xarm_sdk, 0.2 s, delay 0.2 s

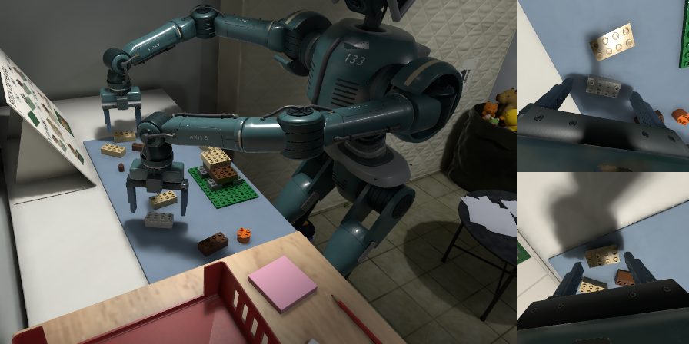R 522 -441 56, -1 0 -100, -99 16 1, 75. L 560 -24 53, 1 0 -100, -86 50 -1, 104. Base. Camera 795 682 659, -49 -68 -55, -85 52 11
right.set_servo_cartesian([521.9, -441.2, 56.3, 179.4, -0.3, -99.2])
right.set_gripper_position(583)
left.set_servo_cartesian([560.4, -23.7, 53.2, -179.6, 0.1, -120.2])
left.set_gripper_position(807)
base.move(0.0, 0.0, 0.0)

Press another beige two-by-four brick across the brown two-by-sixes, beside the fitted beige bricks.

right.set_servo_cartesian([522.6, -440.3, 52.2, 179.8, -0.5, -99.3])
left.set_servo_cartesian([560.2, -23.6, 53.2, -179.6, 0.1, -120.2])
